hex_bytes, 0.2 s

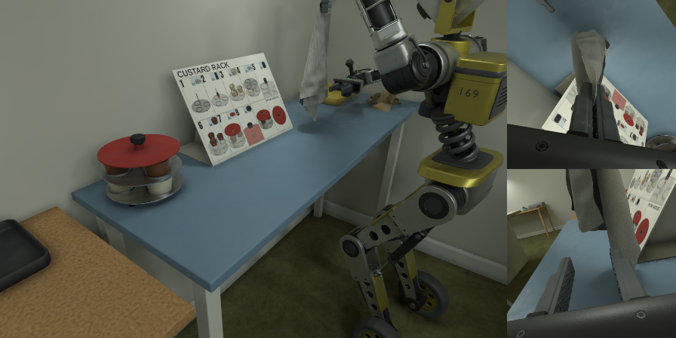R 326 337 1310, -62 0 -79, -79 0 62, 40. L 230 47 1210, 0 100 0, -12 0 -99, 2. Base. Camera 463, 0 46 89, 100 0 0

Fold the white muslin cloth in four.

800800800800800800A267E47EA8008038036F9FEE800800800
